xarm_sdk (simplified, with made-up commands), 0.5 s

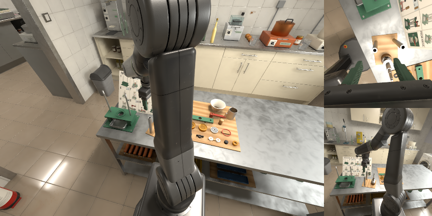R 406 205 271, 0 1 -100, 97 -26 0, 69. Base. Head 13 45. Camera -90 20 762, 69 16 -71, 23 -97 0
arm.set_servo_cartesian([406.4, 205.2, 271.3, -180.0, -0.5, 75.0])
arm.set_gripper_position(531)
base.move(0.0, 0.0, 0.0)
head.move(13.3, 45.0)

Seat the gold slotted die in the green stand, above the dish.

arm.set_servo_cartesian([461.6, 71.6, 259.9, -180.1, -0.1, 66.4])
base.move(-0.2, -0.2, 0.0)
